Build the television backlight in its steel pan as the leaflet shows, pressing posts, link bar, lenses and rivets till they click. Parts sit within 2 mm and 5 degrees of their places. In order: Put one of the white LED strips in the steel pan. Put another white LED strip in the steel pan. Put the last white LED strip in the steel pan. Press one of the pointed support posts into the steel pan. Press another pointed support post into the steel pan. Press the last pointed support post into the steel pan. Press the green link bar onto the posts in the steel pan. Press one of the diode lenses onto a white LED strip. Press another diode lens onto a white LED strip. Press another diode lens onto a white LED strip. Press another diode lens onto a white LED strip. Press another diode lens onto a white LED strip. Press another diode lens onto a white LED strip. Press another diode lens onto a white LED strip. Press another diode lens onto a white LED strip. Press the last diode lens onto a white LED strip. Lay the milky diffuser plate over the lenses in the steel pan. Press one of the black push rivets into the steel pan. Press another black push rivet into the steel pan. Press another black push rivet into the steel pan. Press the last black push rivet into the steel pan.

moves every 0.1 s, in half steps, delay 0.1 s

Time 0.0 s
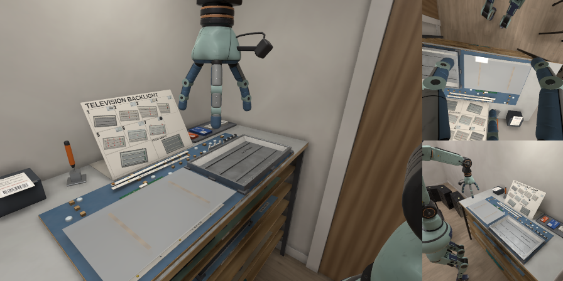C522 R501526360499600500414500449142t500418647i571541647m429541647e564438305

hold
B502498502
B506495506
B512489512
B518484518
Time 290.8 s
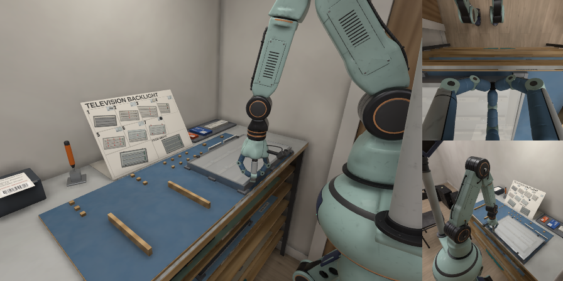C522 R535600415499600500407499463010t500487632i512506632m489506632e559454406

R502528501
R500532500
hold
R502528501
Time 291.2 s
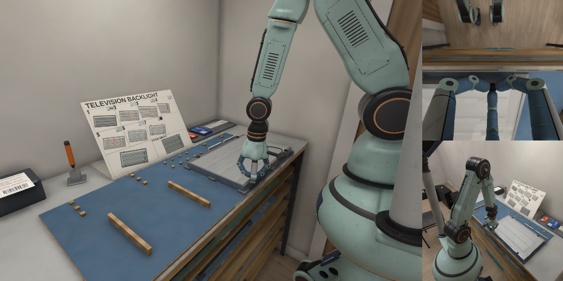C522 R535601414499600500407499463011t500486629i512507630m488506630e558455406

R502516501
R502504501
R502498501
R502494501500500500500
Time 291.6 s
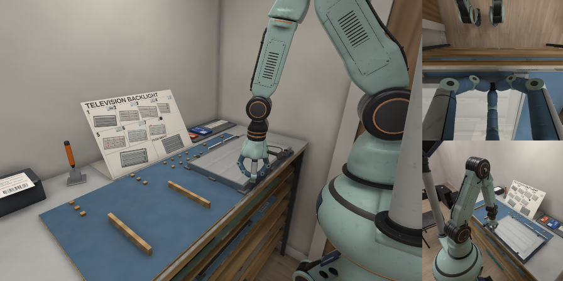C522 R535600415499600500407499463010t500487632i512507633m489506632e559454406

R502494501
hold
Rt500510493i485492488m515492488
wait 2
R500498500t500505496i492495494m508495494
R500500500t500499500i500499500m500499500
Rt500498500i502501500m498501500
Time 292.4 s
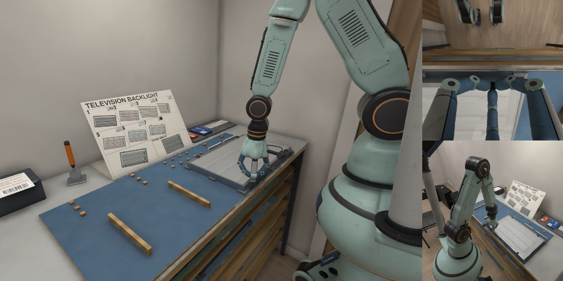C522 R535600415499600500407499463010t500487633i512507634m489506633e559454406

R502498501t500495500i504502500m496502500
R502486501t500490500i509506500m490506500
R502468501t500486501i512507499m487508499
R508452506
R517440513t500494500
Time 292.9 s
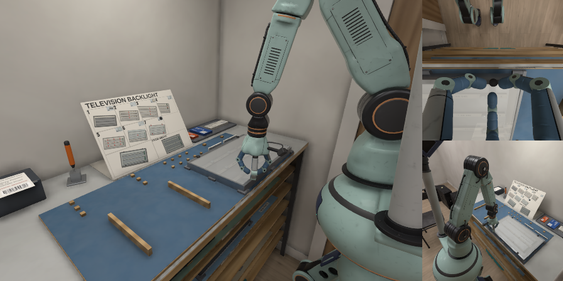C522 R535596415499600500407499463028t500477633i519511633m481510633e563452404

R526436522i502501500
R531438529t500500499
R534438531
R532442530
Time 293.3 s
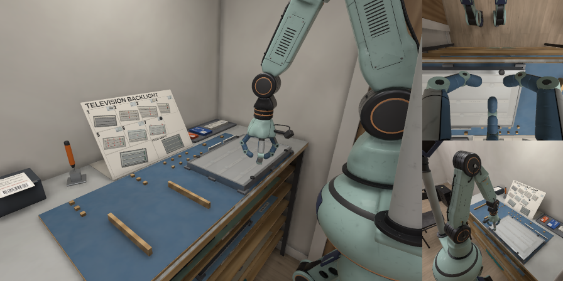C522 R541583419499600500407499463041t500471633i525514633m475514632e578444399

R527456524m501500500
R518470516
R507486508
hold
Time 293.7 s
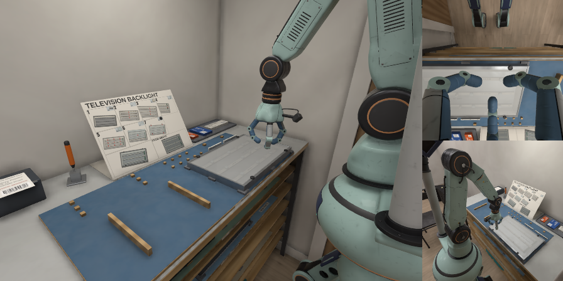C522 R547572425499600500407499463041t500472632i525514633m475514632e589440394

hold
hold
hold
hold
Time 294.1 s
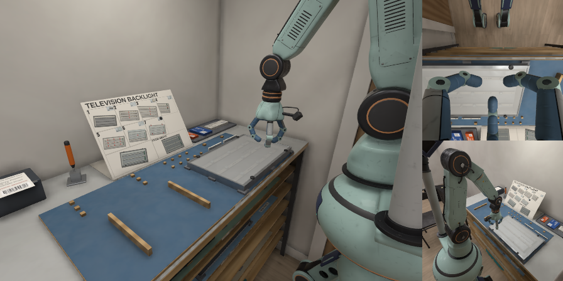C522 R547572425499600500407499463041t500472632i525514633m476514632e589440394

hold
hold
hold
hold
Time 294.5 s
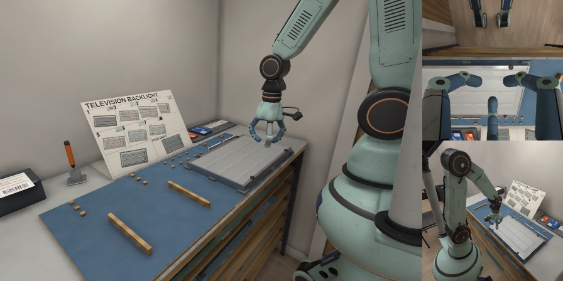C522 R547572425499600500407499463041t500472632i525514633m476514632e589440394

hold
hold
hold
hold
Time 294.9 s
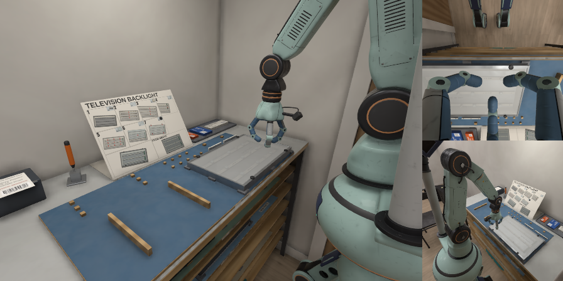C522 R547572425499600500407499463041t500472632i525514633m476514632e589440394

done
